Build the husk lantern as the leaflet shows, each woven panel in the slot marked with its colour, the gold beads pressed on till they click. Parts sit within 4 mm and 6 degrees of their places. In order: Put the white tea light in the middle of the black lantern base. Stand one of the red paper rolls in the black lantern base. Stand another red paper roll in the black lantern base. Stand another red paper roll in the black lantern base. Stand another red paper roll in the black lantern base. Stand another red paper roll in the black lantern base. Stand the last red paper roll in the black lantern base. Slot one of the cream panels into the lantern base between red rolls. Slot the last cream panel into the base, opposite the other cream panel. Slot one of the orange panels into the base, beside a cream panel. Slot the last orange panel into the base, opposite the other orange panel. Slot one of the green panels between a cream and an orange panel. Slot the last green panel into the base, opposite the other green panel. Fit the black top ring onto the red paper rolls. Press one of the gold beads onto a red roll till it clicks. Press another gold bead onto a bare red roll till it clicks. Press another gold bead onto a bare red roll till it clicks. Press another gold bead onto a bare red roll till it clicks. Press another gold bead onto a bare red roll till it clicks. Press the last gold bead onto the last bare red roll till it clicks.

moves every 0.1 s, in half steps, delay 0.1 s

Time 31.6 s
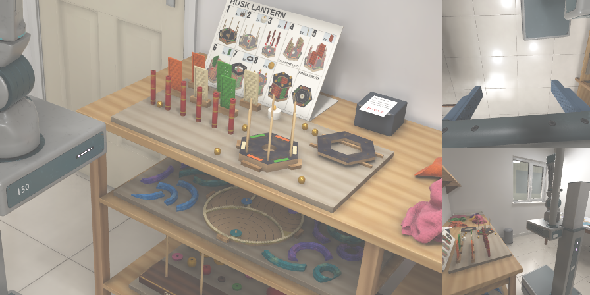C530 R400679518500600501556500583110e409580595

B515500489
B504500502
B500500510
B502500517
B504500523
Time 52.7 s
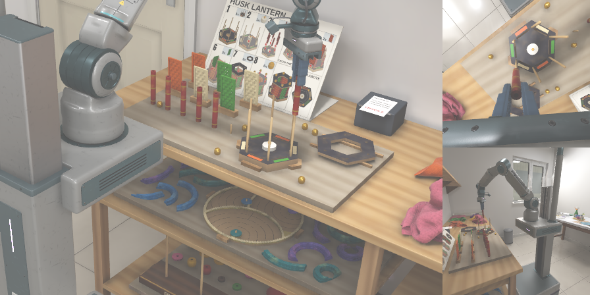C530 R561696672500600500459500591015e480604684

R500548500e516520513
R500562500e521524517
R500568500e523526515
R500572498e524528513
R500570500e524530511
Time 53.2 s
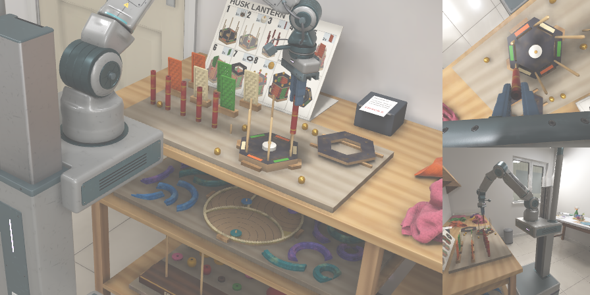C530 R561714671499600500459500591015e486611687

R500564500e524528509
R500558500e522526507
R500542500e516518505
R500524500e508512504
R498508500
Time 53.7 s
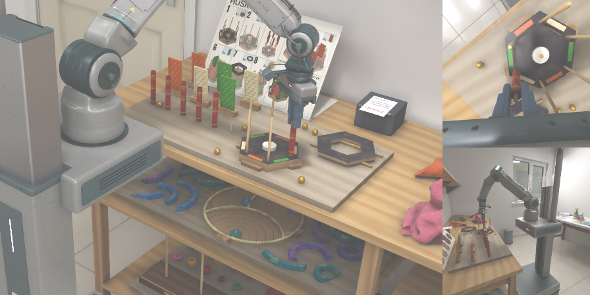C530 R561726672500600500459500591015e490617689

hold
R500500500
hold
R500500500500500500521
hold
hold
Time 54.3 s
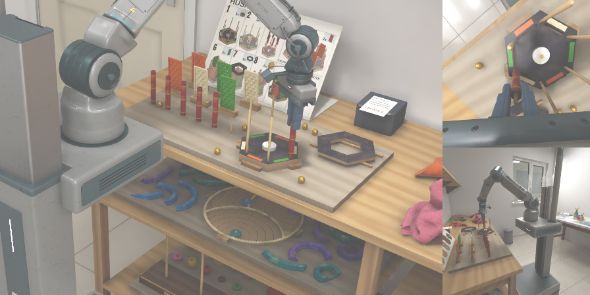C530 R560726671500600500459500591036e491617689

hold
R500498500
R500488500
R500472500
R498448502
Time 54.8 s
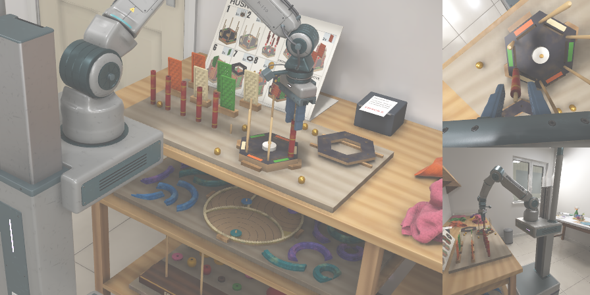C530 R561723671500600500459500591036e489615689

R492428506
R479416519
R463416531e438456498
R446434548e430462506
R434458560e426468508
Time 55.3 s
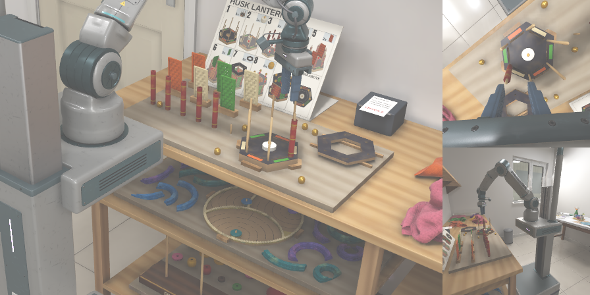C530 R551702680500600500459500591036e475604688

R426482568e430476510
R424500569e434482512
R422514571e440490514
R424522569e444496516
R428526566502500502500e451500518
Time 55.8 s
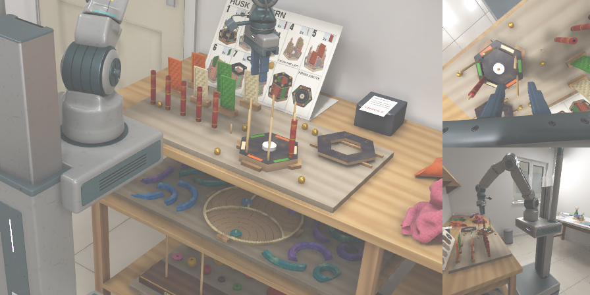C530 R533703697500600499459501591036e457600691

R432528564
R436532558
R440536556
R446540550
R451544544
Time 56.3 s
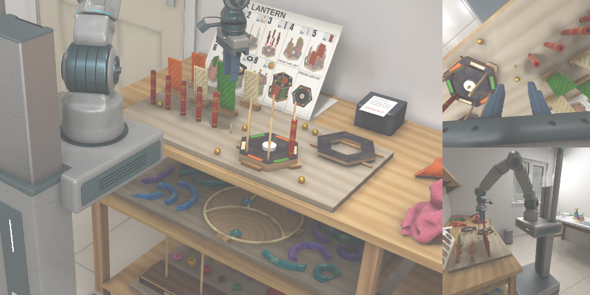C530 R515714714499600500459500591036e447602696

R461550533e483524529
R473554525
R486546514
R496532504
R500514500
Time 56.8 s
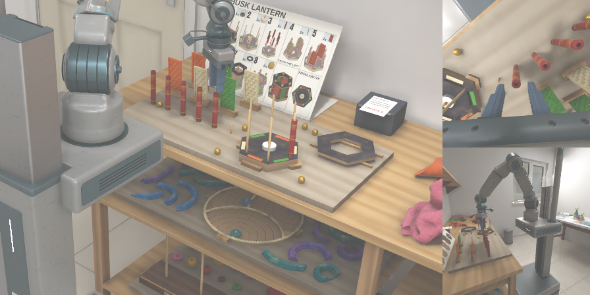C530 R510725718499600500459500591036e446607703

hold
R500500500
hold
hold
R500506500
R500514500
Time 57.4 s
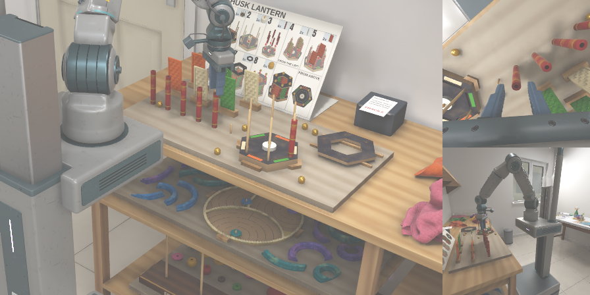C530 R510726719499600500459500591036e447608703

R500522500
R500526500
R500524500
R500518500
R500510500
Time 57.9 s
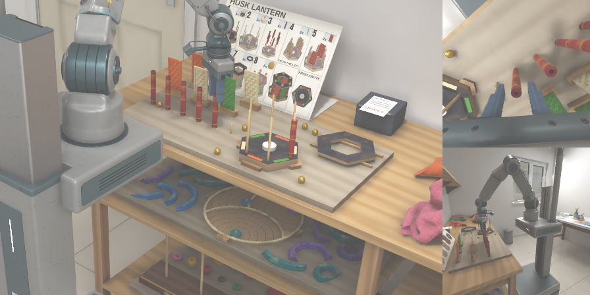C530 R510732719499600500459500591036e449611705

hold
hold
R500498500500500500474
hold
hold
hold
